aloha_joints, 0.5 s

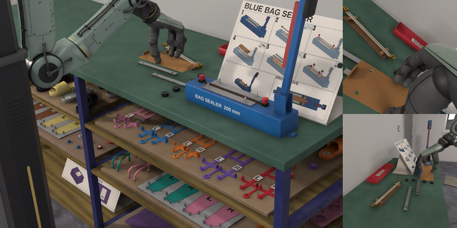R joints 9 -11 133 5 -84 -7, 468 -28 118, 0 -1 -100, 100 -2 0, 49, tips 18 20 149, 31 87 150, 8 91 150, -14 52 68. Torso joints 716. Base. Camera -673 -1318 795, 59 66 -46, 73 -68 -5
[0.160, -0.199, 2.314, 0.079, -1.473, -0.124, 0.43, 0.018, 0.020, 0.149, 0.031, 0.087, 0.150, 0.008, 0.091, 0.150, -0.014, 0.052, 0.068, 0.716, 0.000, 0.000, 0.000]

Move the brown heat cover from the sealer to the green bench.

[-0.251, -0.241, 2.248, -0.156, -1.380, 0.239, 0.30, 0.021, 0.037, 0.146, 0.030, 0.079, 0.148, 0.008, 0.082, 0.148, -0.014, 0.051, 0.068, 0.716, 0.000, 0.000, 0.000]
